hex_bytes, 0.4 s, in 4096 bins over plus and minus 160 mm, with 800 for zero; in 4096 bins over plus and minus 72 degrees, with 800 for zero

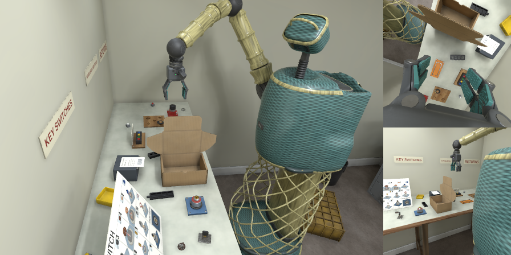R -57 480 1138, 0 100 0, -97 0 -25, 80. Base. Camera 850, 3 50 86, 100 -5 0

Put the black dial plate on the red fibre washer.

634816958800800800481800800800
